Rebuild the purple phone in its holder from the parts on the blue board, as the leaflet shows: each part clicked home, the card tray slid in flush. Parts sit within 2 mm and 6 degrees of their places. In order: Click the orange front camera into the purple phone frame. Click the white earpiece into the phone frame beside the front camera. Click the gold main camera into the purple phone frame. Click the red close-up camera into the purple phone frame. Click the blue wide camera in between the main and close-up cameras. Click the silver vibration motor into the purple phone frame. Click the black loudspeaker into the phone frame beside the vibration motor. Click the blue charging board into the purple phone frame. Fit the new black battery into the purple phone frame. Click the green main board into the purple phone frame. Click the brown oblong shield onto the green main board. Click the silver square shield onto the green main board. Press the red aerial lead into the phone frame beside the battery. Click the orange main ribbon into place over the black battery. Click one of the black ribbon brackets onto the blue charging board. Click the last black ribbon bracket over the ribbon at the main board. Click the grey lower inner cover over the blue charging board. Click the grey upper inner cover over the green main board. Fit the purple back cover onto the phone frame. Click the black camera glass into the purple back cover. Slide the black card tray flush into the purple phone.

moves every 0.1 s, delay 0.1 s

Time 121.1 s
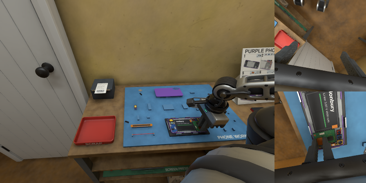C540 R572611323500600500494500600013e618520281 L434545261500600500418500443110e386508211 E465539

R500501500500500500510
R501500500500500500506
hold
R500500500
hold
R500497500
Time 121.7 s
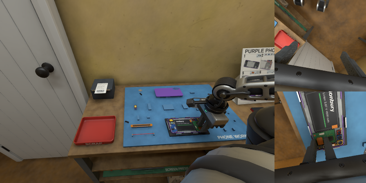C540 R572611323500600500494500600019e618520281 L434545261500600500418500443110e386508211 E465539

R500495500
hold
R500499500
R500500500500500500481
hold
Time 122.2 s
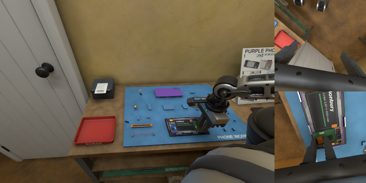C540 R572610323500600500494500600000e618520280 L434545261500600500418500443110e386508211 E465539

hold
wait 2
R500502500
R500504500
R500505500
R501505499
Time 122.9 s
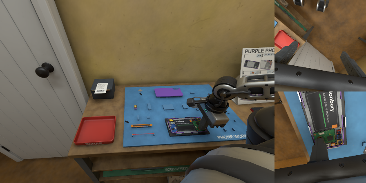C540 R572611323500600500494500600000e618520281 L434545261500600500418500443110e386508211 E465540

R501507499
R501509499
hold
hold
hold
R501501499
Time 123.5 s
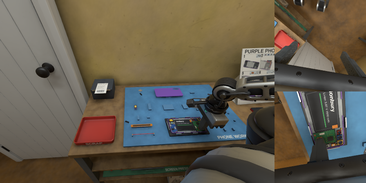C540 R572611323500600501494499600000e618520281 L434545261500600500418500443110e386508211 E465539

R500494500
R494490507500498500500
R485488516500496500500
R476491526500494500500
R470494534500491500530
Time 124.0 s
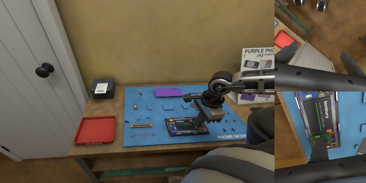C540 R566607330500600500488500599000e616523287 L434545261500600500418500443110e386508211 E465539

R466496538500489500500
R464497539500488500500
R464498539500488500500
R464498540500488500500
R464499540501488500500
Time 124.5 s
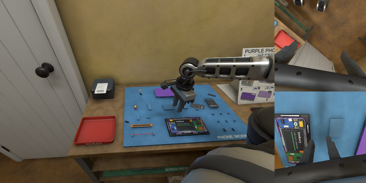C540 R546605351500600499466501594030e603534311 L434545261500600500418500443110e386508211 E465539

R464500539501488500500e466513534
R464500539501488500500e462510532
R464500540501488500500e460509529
R464502539500487500500
R464503539500487500500
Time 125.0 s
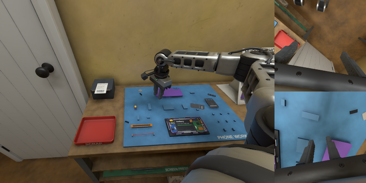C540 R524605375500600499443501582030e581540328 L434545261500600500418500443110e386508211 E465540

R464503540501488500500
R466504539501489500500
R471506533501489500500
R477507526501489500500
R486507517501492500500
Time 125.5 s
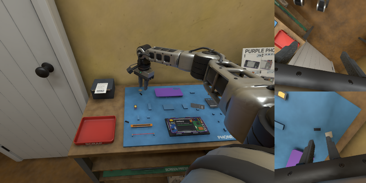C540 R509608392500600499428501569030e553543336 L434545261500600500418500443110e386508211 E465539

R493506509501496500500
R498504504501498500500
hold
R501501500500500500500
hold
hold
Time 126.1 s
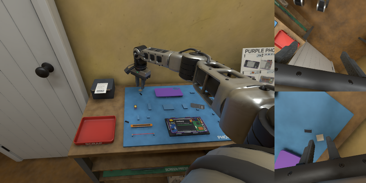C540 R507610394500600500425500566030e549544336 L434545261500600500418500443110e386508211 E465539

R500506500500503500500
R500511500500505500500
R500513500500504500500
R500511500
R500508500
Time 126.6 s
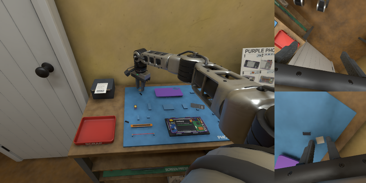C540 R507615394500600500429500570030e547546336 L434545261500600500418500443110e386508211 E465539

R500505500
R500503500
hold
hold
R500501500500500500487
hold
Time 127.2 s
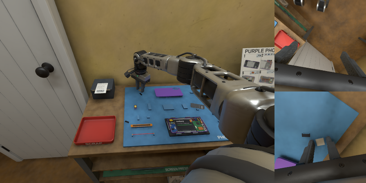C540 R507616394500600500429500570022e547547336 L434545261500600500418500443110e386508211 E465539

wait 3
R500501500500500500497
hold
hold
R500493500
R501485499
R507482494500498500500
